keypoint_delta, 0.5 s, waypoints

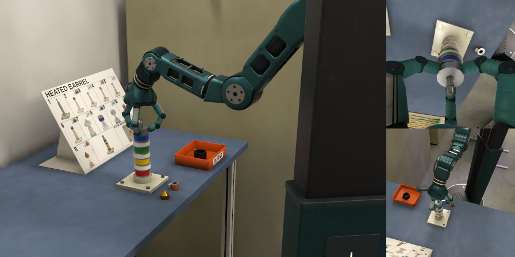R -155 483 1396, 0 100 0, 77 0 -63, 38, tips 0 -27 136, 24 14 136, -24 14 137. Base. Camera 652, 0 32 95, 100 0 0

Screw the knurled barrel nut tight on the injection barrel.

R500500499532501501469500499t500507496i490494494m511494493 B500500500
